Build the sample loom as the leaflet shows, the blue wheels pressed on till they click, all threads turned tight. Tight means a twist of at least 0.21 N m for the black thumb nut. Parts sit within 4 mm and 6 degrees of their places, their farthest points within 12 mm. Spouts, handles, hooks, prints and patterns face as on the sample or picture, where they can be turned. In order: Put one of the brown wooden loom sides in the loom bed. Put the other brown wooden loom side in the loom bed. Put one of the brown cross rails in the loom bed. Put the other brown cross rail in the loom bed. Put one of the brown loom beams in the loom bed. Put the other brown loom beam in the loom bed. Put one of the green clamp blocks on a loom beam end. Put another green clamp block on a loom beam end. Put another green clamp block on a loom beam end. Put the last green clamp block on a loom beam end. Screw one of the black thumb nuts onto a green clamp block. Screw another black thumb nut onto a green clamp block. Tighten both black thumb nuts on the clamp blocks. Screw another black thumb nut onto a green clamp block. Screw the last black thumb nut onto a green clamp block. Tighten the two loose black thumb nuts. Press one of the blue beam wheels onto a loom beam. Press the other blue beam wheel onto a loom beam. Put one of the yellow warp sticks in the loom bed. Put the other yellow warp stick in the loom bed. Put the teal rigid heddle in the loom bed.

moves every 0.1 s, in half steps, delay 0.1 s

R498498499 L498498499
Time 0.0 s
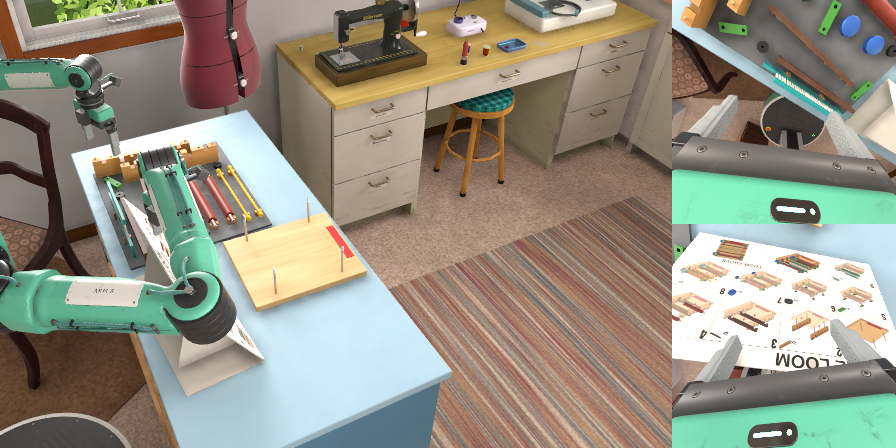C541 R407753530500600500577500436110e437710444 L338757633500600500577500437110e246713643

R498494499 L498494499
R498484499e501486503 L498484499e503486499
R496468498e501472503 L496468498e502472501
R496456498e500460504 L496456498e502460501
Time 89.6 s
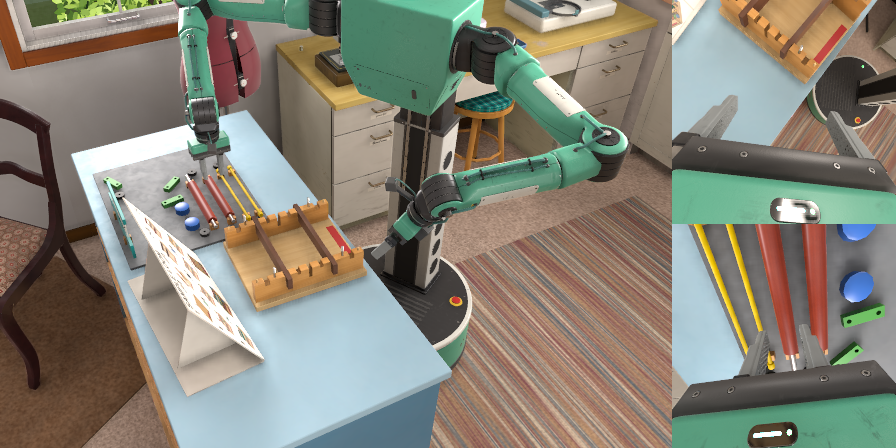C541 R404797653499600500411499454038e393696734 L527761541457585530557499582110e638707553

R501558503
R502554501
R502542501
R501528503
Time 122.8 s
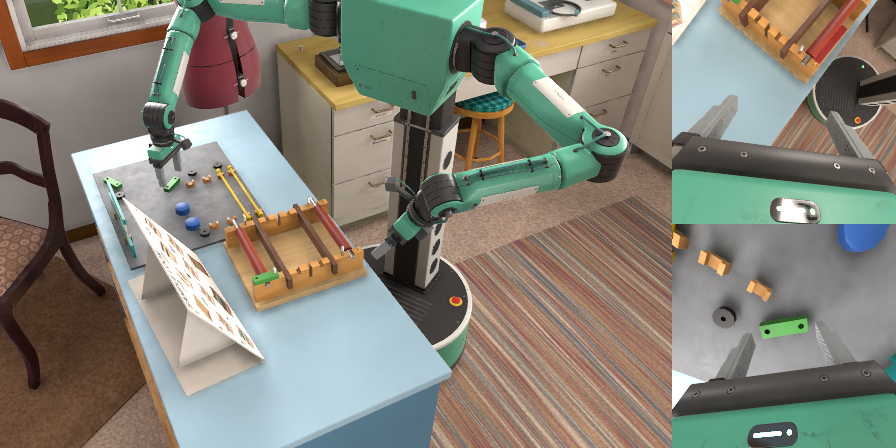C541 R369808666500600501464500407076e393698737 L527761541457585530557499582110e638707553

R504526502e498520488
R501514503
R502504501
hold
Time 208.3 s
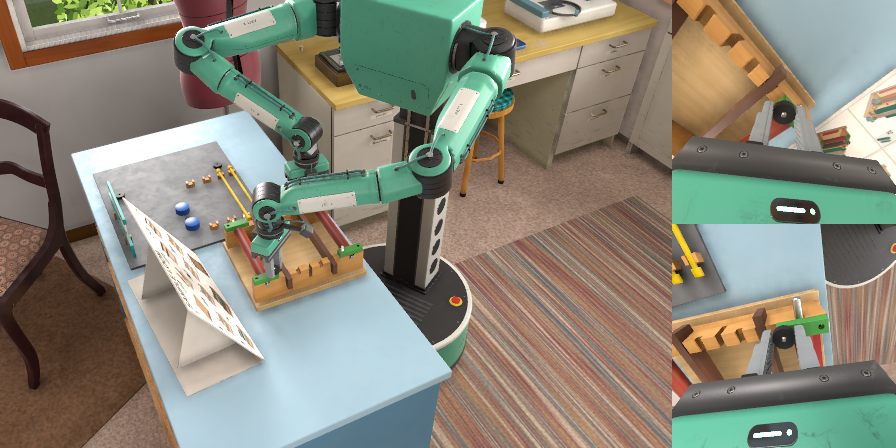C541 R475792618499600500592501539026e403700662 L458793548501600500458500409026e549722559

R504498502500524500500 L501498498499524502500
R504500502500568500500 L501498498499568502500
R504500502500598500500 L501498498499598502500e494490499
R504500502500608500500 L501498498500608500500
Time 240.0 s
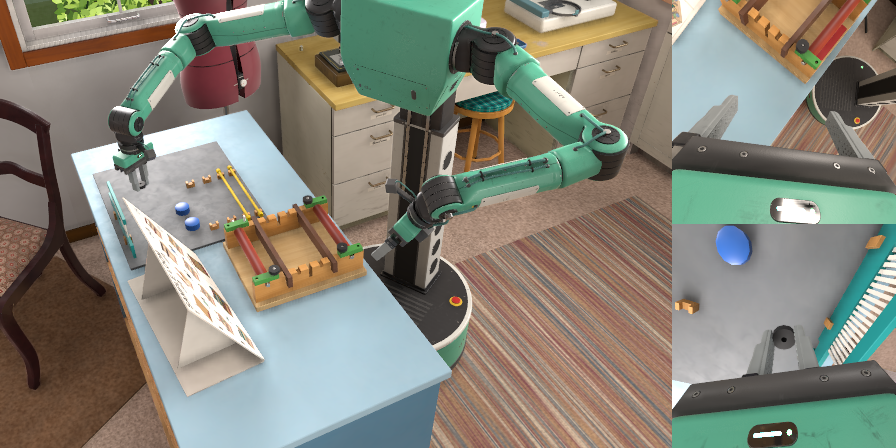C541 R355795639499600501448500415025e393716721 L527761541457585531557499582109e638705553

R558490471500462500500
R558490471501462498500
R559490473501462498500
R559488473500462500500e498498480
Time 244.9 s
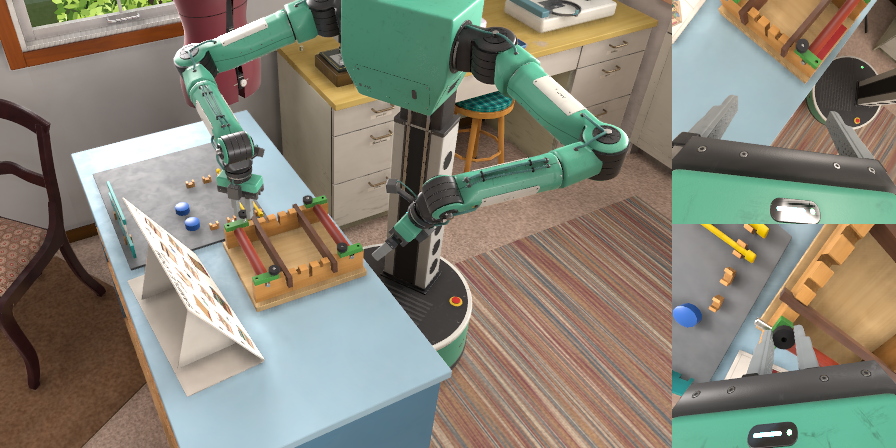C541 R432789599499600501595501468025e398722684 L527761541457585531557499582109e638705553

R503500503
R502498505
R500500504
R499502502
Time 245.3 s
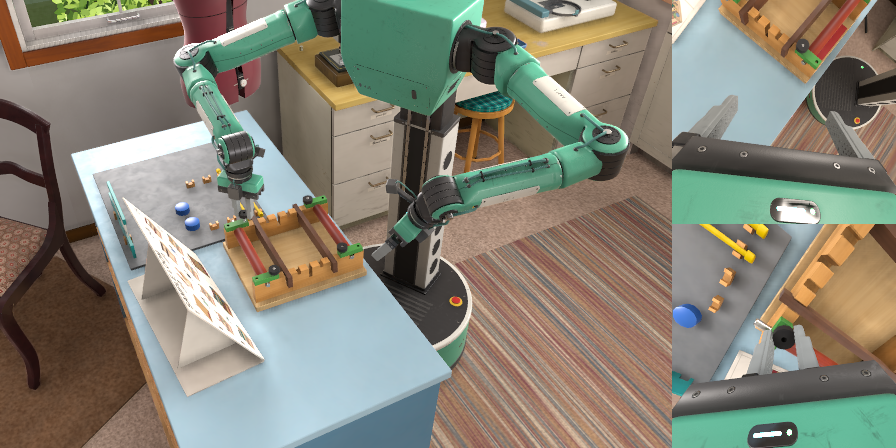C541 R433789599499600500595501468025e398722684 L527761540457585531557499582109e638705553

hold
hold
hold
R501504503 L496500505498494499500
R501508503 L492504509497488497500
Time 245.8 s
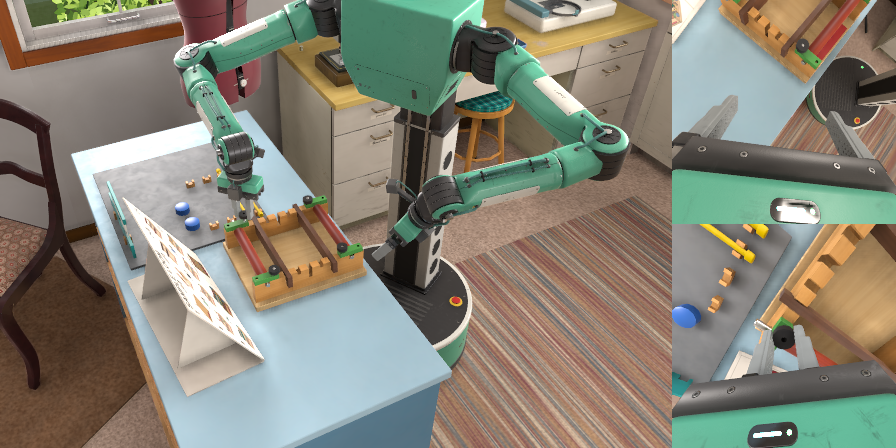C541 R432790599499600500595501468025e398722684 L527761540457585531557499582109e638705553

R501512503 L484510517495478491500
R499510502500508500500 L478514521494470489500
R499506502500544500500 L476516525494466489500
R501504503500586500500 L476516525494466489460
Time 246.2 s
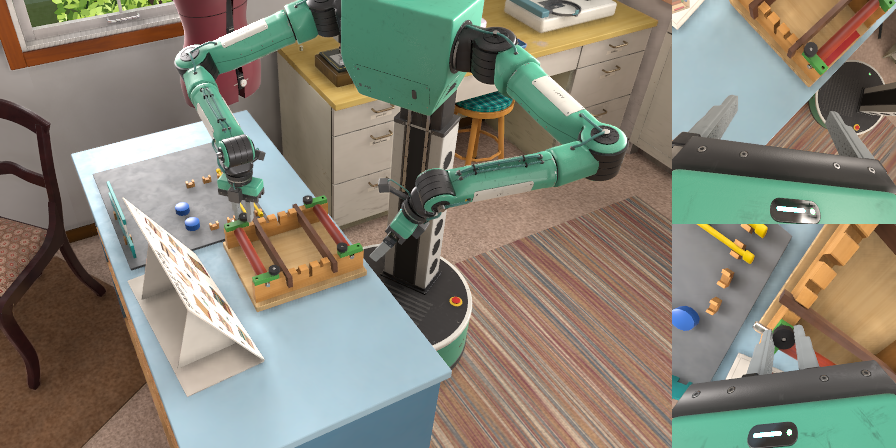C541 R432792599499600501594501466025e398723684 L524763543458588522544499590109e637705552

R501504503500606500500 L475516524495466487460e463494484
R499504502500610500500 L475516524496464485460e458492482
R499504502500612500500 L476516525497464486460
R499504502500612500500e507518499 L478516525497464486473
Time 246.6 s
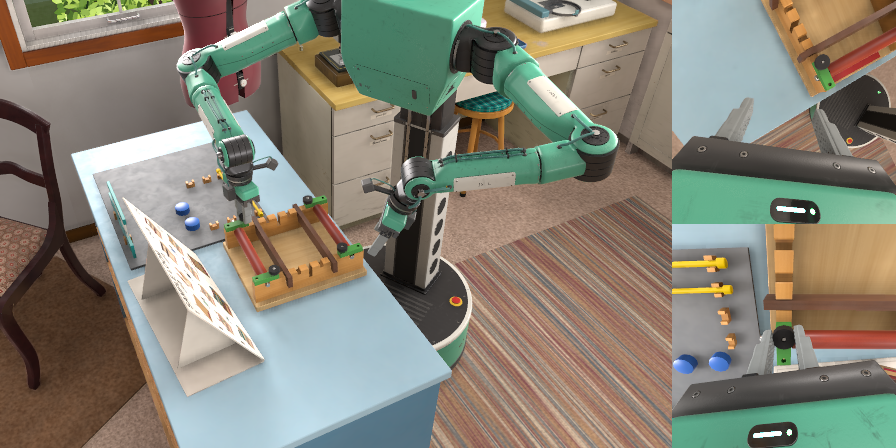C541 R432792599499600501550501413025e399727685 L518767548463593508519499598066e630704550

R499504502500612500500 L478516525500464485500
R499502502500612500500 L476516527500464485500
R499502502500610500500 L476516527502464486500
R499502502500610500500 L477516527502464486500
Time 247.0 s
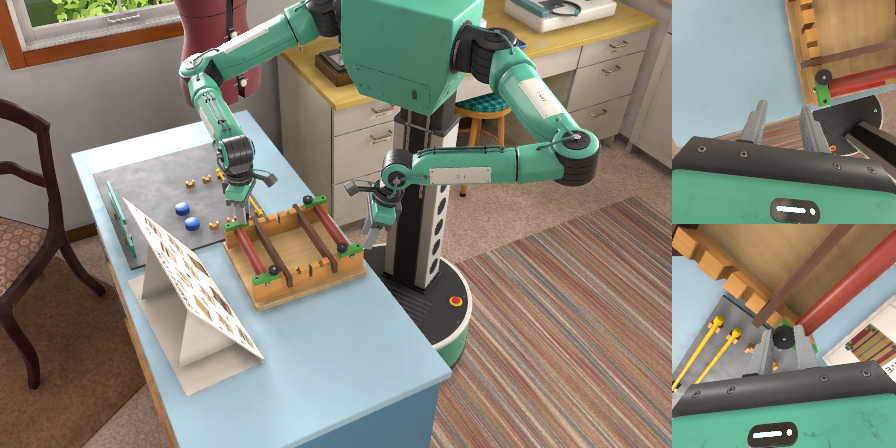C541 R432792599499600500470500405025e400731685 L514771553473596498492500600039e620704546

R499502502500612500500 L479516528504464486500
R499502502500612500500e511522500 L478516530504464486500
R499502502500612500500 L478516530504464486500
R499502502501612498500 L478516530506466487500
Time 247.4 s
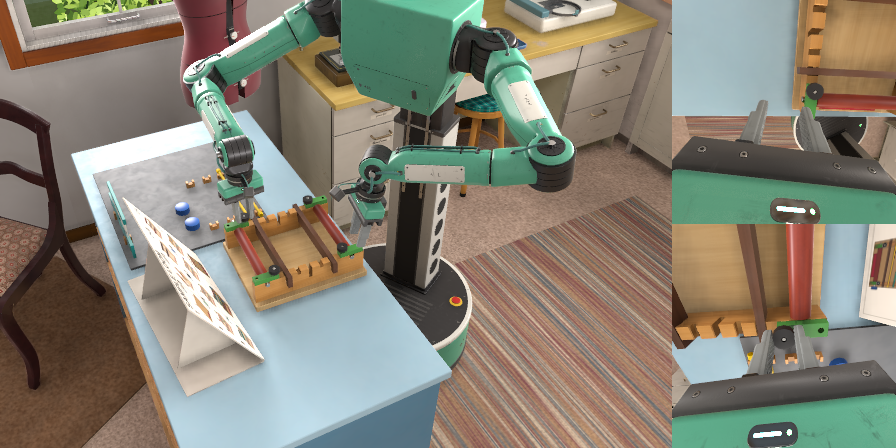C541 R432792599499600500410499457025e402736686 L509775559484599494465500594039e607706544

R498502504501612498500 L478514530507466488500
R498502504500610500500 L478514530507464488500
R498502504500610500500e513522499 L480514526507468490500e449508502
R498502504501612498500 L482512523506474492500
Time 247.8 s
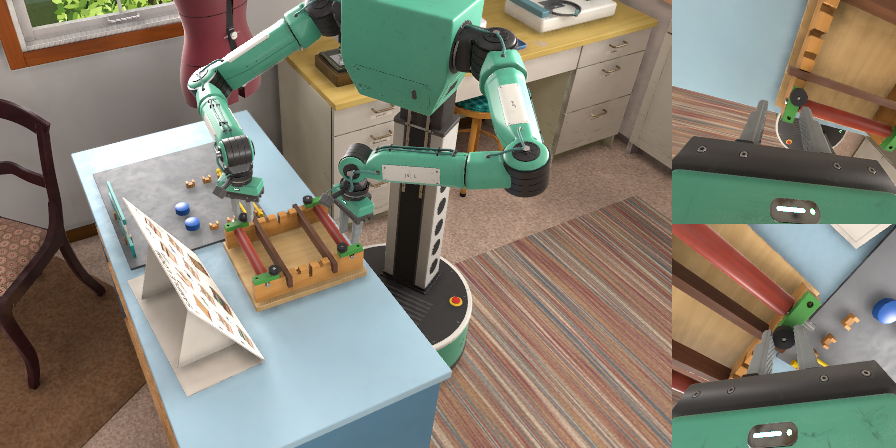C541 R432792599499600500407499536025e405742687 L504779564495600496442500581039e595710544

R498502504501612498500 L488506519505480493500
R498500504500612500500 L493504512503488497500
R498500504500612500500
R498500504500612500500e520530498 L501498503500498500500
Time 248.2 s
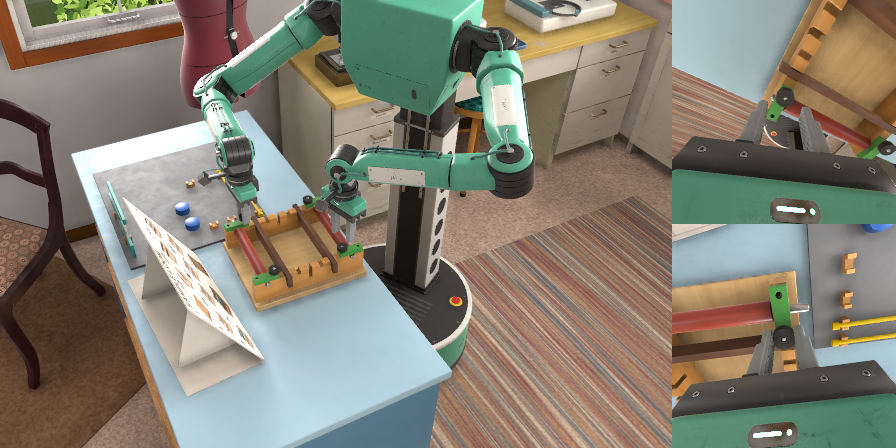C541 R432792599499600500463499593025e408747688 L500781568500600499430500571039e588711544

R500500504500612500500
R500500504500612500500 L501498503
R501500503500610500500e526532496
R501500503500602500500
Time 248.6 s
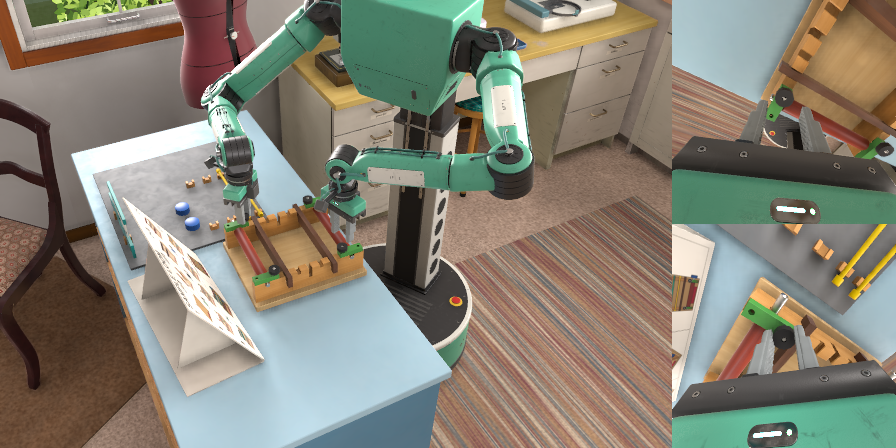C541 R432792599499600501543500590025e413754688 L500781568500600500429500571039e588711544

R500500504500564500500
R498500504500524500500
hold
hold
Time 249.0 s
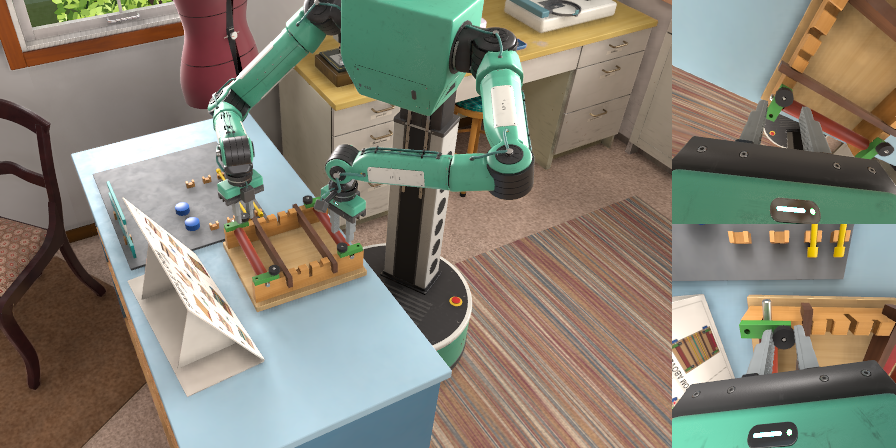C541 R433792599499600501581500559025e417759688 L500781568500600500429500571039e588711544

hold
hold
hold
L498498504
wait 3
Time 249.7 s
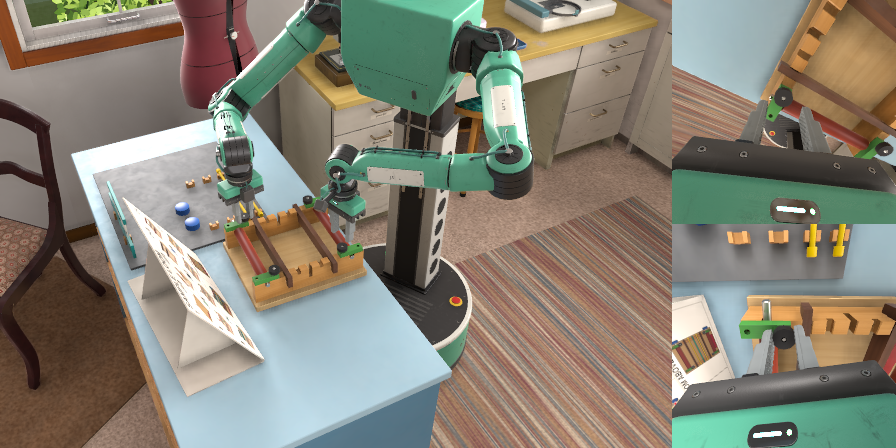C541 R433792599500600501581500559025e417759688 L500781568500600500429500571039e588711544

R498500504500500500510
R498500504500500500508
hold
R502498501499498502500
